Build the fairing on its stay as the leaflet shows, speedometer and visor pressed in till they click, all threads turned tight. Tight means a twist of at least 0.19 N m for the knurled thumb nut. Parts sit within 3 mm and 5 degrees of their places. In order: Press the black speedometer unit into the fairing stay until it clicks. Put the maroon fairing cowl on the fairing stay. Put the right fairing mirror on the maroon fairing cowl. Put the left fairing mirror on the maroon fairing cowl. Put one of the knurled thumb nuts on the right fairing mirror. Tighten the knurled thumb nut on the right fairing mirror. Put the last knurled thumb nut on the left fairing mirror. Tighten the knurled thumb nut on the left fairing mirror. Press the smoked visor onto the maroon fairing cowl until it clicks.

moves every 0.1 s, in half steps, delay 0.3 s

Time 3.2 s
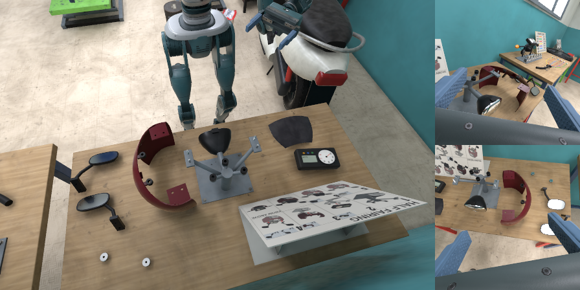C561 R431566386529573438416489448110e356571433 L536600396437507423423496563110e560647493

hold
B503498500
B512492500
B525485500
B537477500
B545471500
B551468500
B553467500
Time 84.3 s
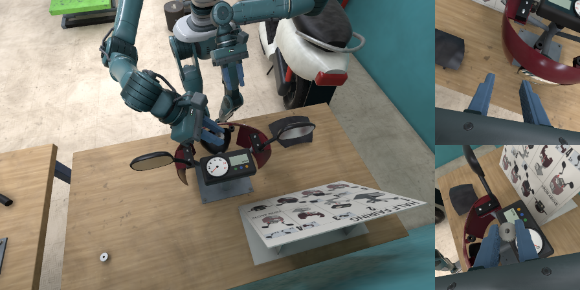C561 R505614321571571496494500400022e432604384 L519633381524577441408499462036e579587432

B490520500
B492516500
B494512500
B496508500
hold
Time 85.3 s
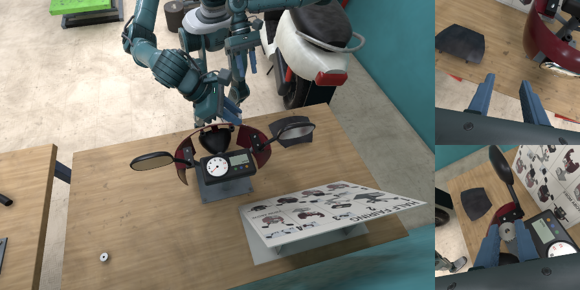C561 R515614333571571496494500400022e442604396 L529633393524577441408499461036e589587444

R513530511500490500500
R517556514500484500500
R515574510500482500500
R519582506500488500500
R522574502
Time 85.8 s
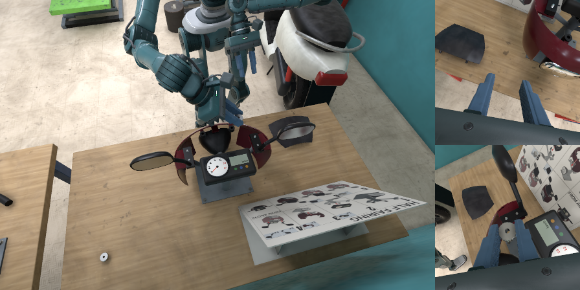C561 R517620334571571500500500400022e443606397 L529633393524577441408499461036e589587444

R519558501
R514540501
R507520501
R503508501
hold
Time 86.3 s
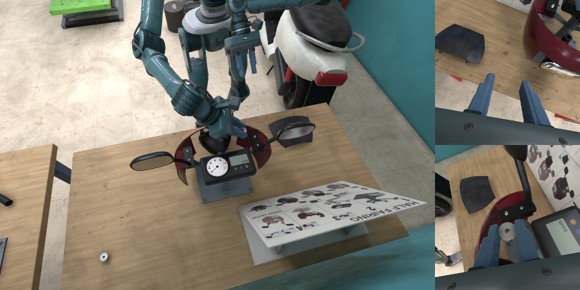C561 R522637335571571504506500400022e447610399 L529633393524577441408499461036e589587444

hold
R514502501
R529506503
R541510505
R544512506
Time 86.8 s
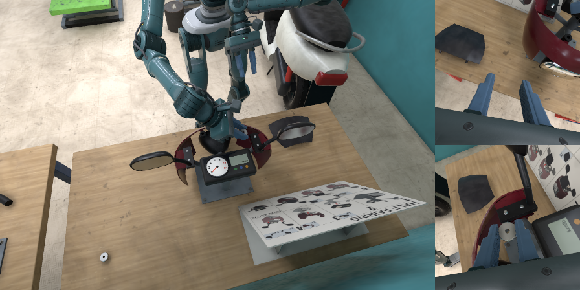C561 R523639336571571504506500400022e448611399 L529633393524577441408499461036e589587444

R536514503
R521516500
R509518500
R503516501
R501512502
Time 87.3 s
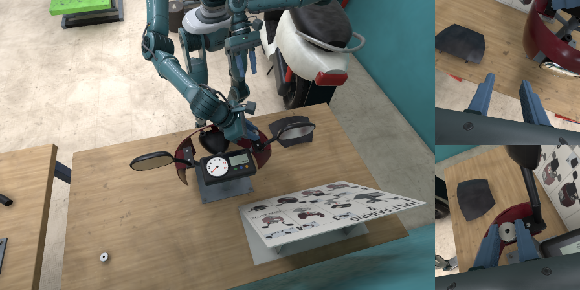C561 R532642337571571504506500400022e454611398 L529633393524577441408499461036e589587444

hold
hold
R501510502501504502500
R501508502501512502500
R501504502501522502500e482526517
R500502500500532500500
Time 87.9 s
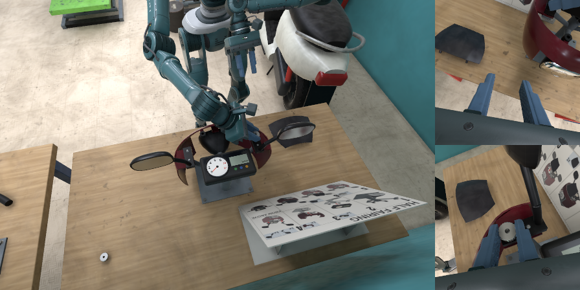C561 R532643336571571503504500400022e454611399 L529633393524577441408499461036e589587444

R501500502500536500500
R501500502500538500500
R501500502500538500500
R501500502502538499500
R501500502502536499500
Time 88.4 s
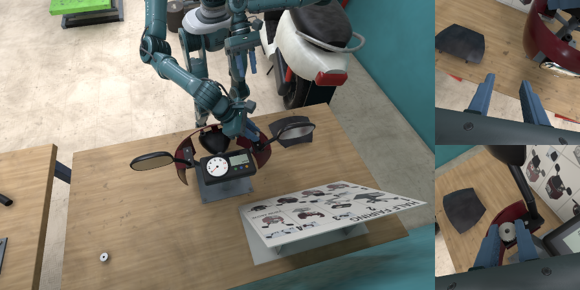C561 R532643336569571483477500403022e448618403 L529633393524577441408499461036e589587444

R501498502500532500500
R502494504500524500500
R502492504501516497500
R502490504
hold
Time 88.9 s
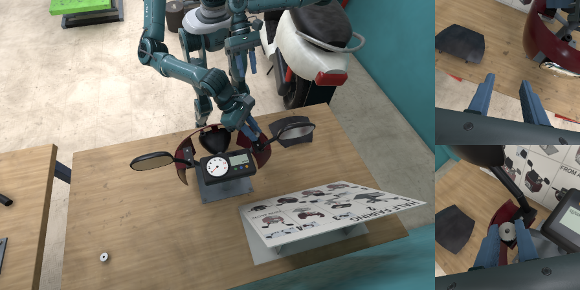C561 R532643335560571464449500414022e446621406 L529633393524577441408499461036e589587444

hold
R502490504499500498520
hold
hold
hold
hold
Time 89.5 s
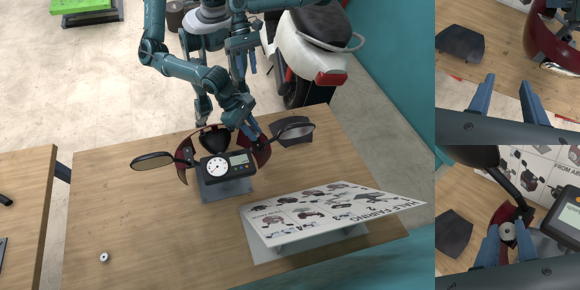C561 R532642335559571462446500416030e446622407 L529633393524577441408499461036e589587444

hold
R500500500502500504500
R500502500506500508500
R500502500510500515500
R498502501515500524500
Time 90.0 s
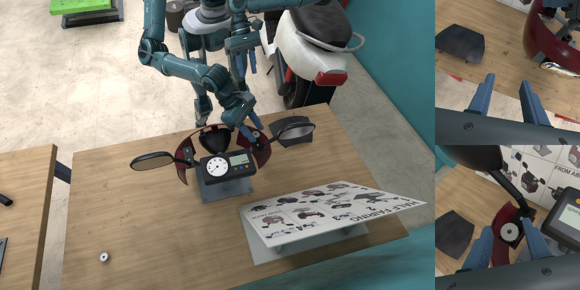C561 R532642336560571462446500416042e446622406 L529633393524577441408499461036e589587444

R498502501517500532500
R498500501518500533500
R498500501520500533500
R496500502520500533500
R496500500521500534500
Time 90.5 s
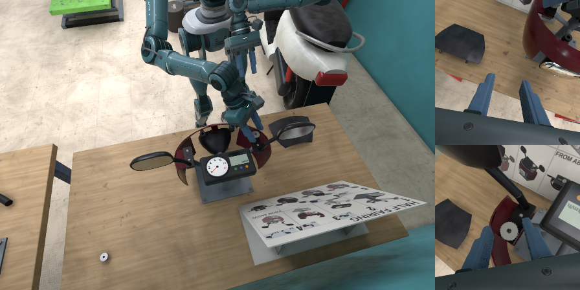C561 R532642336544585471446499416042e455614400 L529633393524577441408499461036e589587444

R497500499520500533500
R498498501515502528500
R498498501511500521500
R498498501507500512500
hold
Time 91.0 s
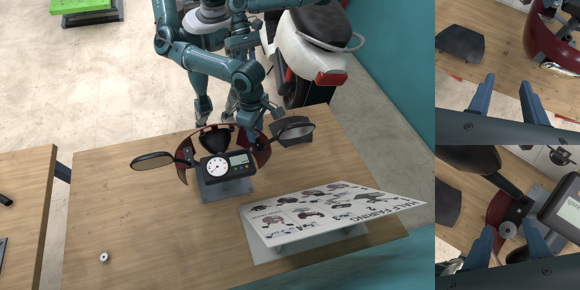C561 R531642336518598488446499416042e470601395 L529633393524577441408499461036e589587444

hold
hold
R498506501
R496512502500494500500
R496510502496460505500
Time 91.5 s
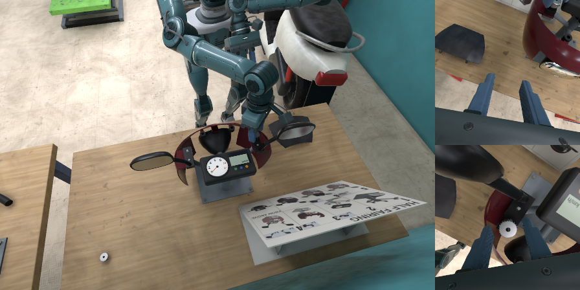C561 R531642337510599492446498416042e474598395 L529633393524577441408499461036e589587444

R498504501492422506500
R500500500490400507500e496496497
R500500500490398507500
R500500500490396510500
R499500498490396510500
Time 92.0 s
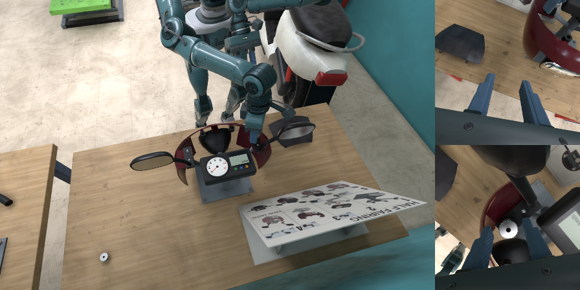C561 R530643337510599492490493401042e472598394 L529633393524577441408499461036e589587444

R500500500489396508500
R501502502490398507500
R501500502489398508500
R500500500490398510500e500496500
R500500500490398510500
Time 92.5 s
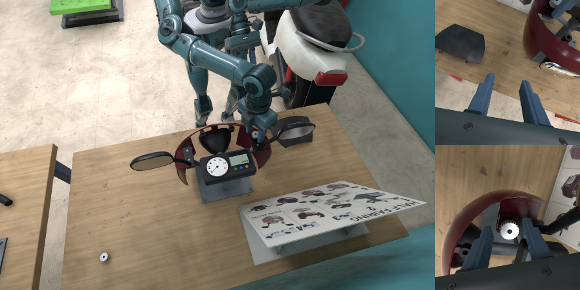C561 R531643337510599492574487434042e471596393 L529633393524577441408499461036e589587444

R501500502491398509500
R499500498490398507500
R499500498490404507500
R500500500494438506500
hold
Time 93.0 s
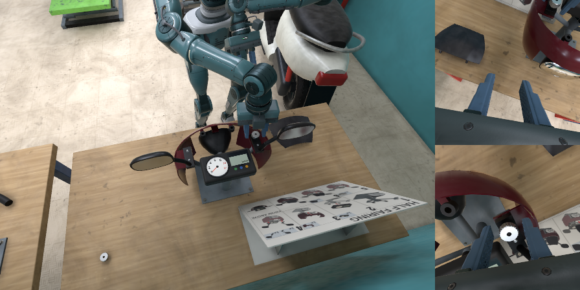C561 R531643337510599492598492520042e470594393 L529633393524577441408499461036e589587444

R501500502500496500500
R500500500
hold
R500502500500500500478
hold
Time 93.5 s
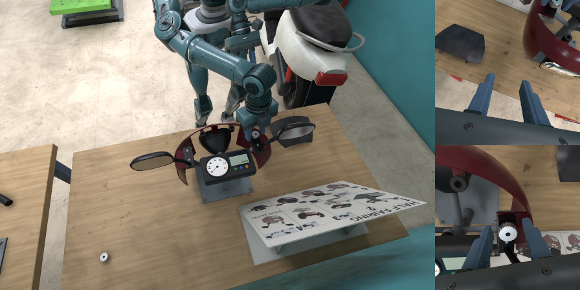C561 R531643337510599492588494547042e469593392 L529633393524577441408499461036e589587444

R500500500
hold
R500500500500508500500
R500500500505546497500
R499500498510586493495
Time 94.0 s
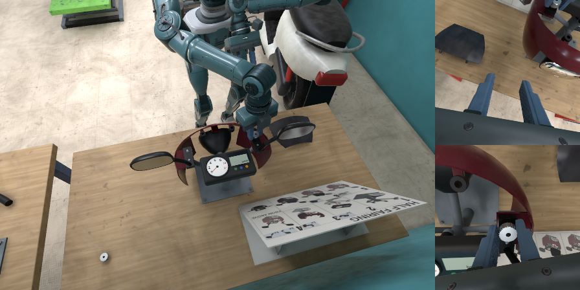C561 R531643337510599492588495547024e470593392 L529633393524577441408499461036e589587444

R498500496510606490500e505512504
R497500495510610490500
R497500495510612490500
R495500496510612490500
R494502497510610490500
